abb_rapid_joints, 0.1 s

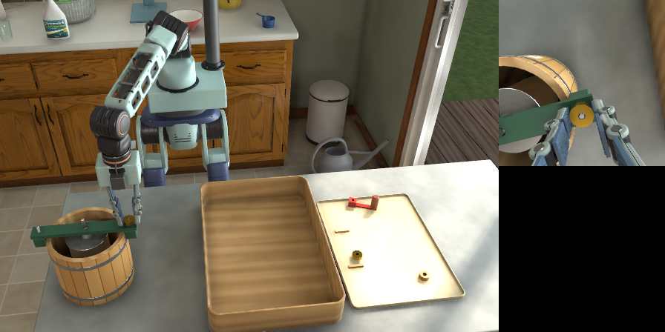R joints -2 58 -33 54 28 74 155, 669 -145 217, 0 0 -100, 1 100 0, 29. Torso joints 439. Base. Camera 1631 25 1092, -78 11 -61, 14 99 0
MoveAbsJ [-1.7,57.7,-33.0,54.5,28.4,74.4,155.0], vmax, fine, tool0;
g_MoveTo 28.6;
Set_torso [439.4];
Set_base [0.0,0.0,0.0];

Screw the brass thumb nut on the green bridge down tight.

MoveAbsJ [-1.8,57.8,-33.0,54.4,28.4,74.4,155.1], vmax, fine, tool0;
g_MoveTo 41.9;
Set_base [0.0,0.2,0.0];
